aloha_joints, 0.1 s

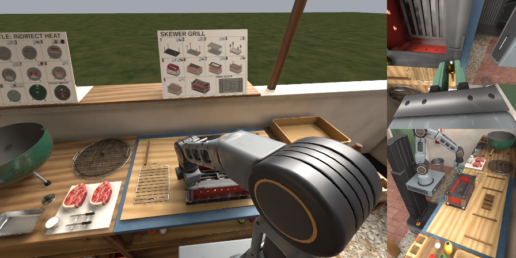R joints -26 3 128 0 50 -80, 360 143 177, 1 0 -100, -96 -27 0, 17. Torso joints 460. Base. Camera 25 159 718, 77 -7 -63, -9 -100 0
[-0.447, 0.046, 2.226, -0.006, 0.866, -1.393, 0.18, 0.460, 0.000, 0.000, 0.000]

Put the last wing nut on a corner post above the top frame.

[-0.448, 0.061, 2.234, -0.007, 0.843, -1.392, 0.00, 0.460, 0.000, 0.000, 0.000]
